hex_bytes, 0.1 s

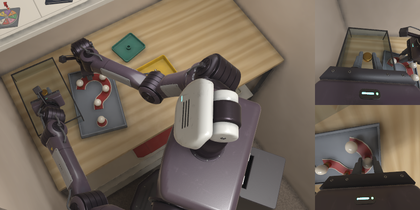R -244 1351 720, 0 100 0, -22 0 98, 29. L -391 1231 571, -38 58 72, 88 0 47, 27. Base. Camera 1406, 4 92 39, 100 -4 0

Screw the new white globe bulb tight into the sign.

8008008007F77FDA92C50800800800800800800FFF800800800
